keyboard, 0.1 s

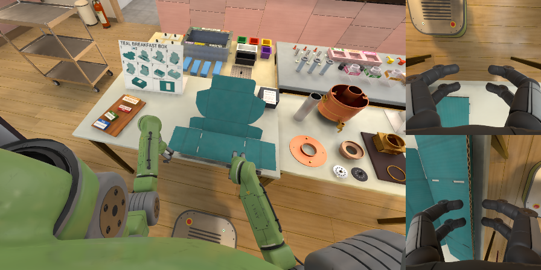R 163 732 285, 10 88 46, -19 47 -86, 30, tips 19 -24 131, 18 22 130, -18 22 131, -18 -22 130. L -222 756 331, -3 99 -14, -98 0 22, 47, tips 18 31 131, 18 -31 131, -18 -31 130, -18 31 130. Base. Camera 1555, 0 85 53, 100 0 0

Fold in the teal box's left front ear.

R> x7 thumb 0 1 0 index 0 -1 0 middle 0 -1 0 ring 0 1 0 L> x1
